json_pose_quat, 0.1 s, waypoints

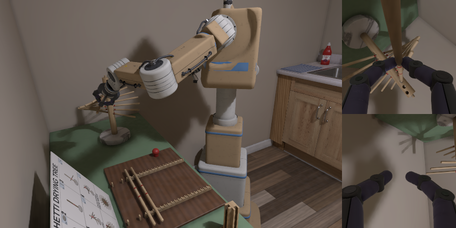R 359 -255 285, 89 11 -44, -7 99 11, 19, tips 0 -18 146, 0 17 147. L 536 286 319, 70 -41 -59, 71 34 62, 4, tips 0 11 146, 0 -10 147. Base. Camera -72 1108 654, 29 -87 -39, -95 -30 -5
{"right": {"position": [0.359, -0.255, 0.285], "rotation": [0.524, -0.001, 0.849, 0.066], "gripper": 0.019, "thumb": [0.000, -0.018, 0.146], "index": [0.000, 0.017, 0.147]}, "left": {"position": [0.536, 0.286, 0.319], "rotation": [0.447, 0.571, 0.684, 0.077], "gripper": 0.004, "thumb": [0.000, 0.011, 0.146], "index": [0.000, -0.010, 0.147]}, "base": [0.000, 0.000, 0.000]}

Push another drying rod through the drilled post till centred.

{"right": {"position": [0.358, -0.255, 0.285], "rotation": [0.524, -0.001, 0.849, 0.067], "index": [0.000, 0.018, 0.147]}, "left": {"position": [0.539, 0.276, 0.318], "gripper": 0.000, "thumb": [0.000, -0.001, 0.140], "index": [0.000, 0.008, 0.138]}, "base": [0.000, 0.000, -0.001]}
